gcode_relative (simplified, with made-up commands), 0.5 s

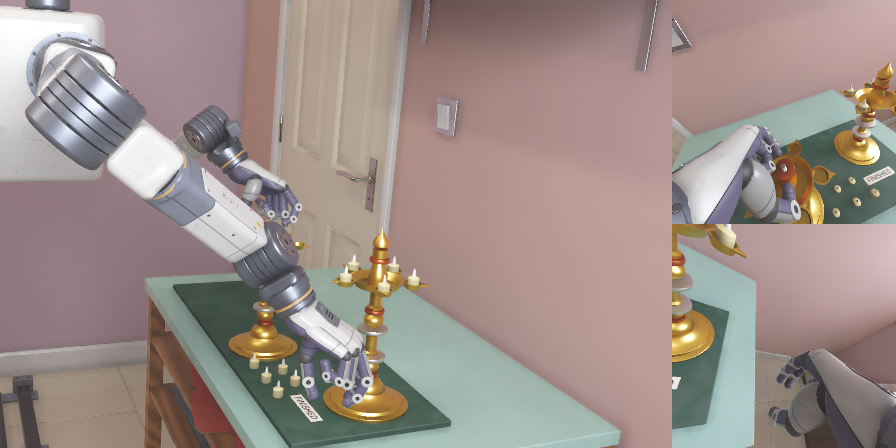R 378 -521 933, 0 0 -100, 86 -50 0, 34, tips 15 22 124, 24 71 125, 6 72 126, -10 40 66, -21 39 60. L 440 -77 1051, 0 -42 -91, -100 -1 0, 25, tips 16 -19 106, 16 -75 108, 6 -43 74, -10 -41 64, -22 -39 59. Base. Camera -83 -1474 1440, 41 88 -24, 91 -40 8

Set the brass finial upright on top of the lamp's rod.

T1 G91 G1 X0.0 Y0.0 Z0.0 A0.0 B0.0 C0.0 S34.0
T2 G91 G1 X0.0 Y0.0 Z0.0 A0.0 B0.0 C0.0 S68.1
T2 M100 (thumb) 0.2 29.1 16.3
T2 M100 (index) -1.1 -30.2 15.9
T2 M100 (ring) 0.0 0.5 1.1
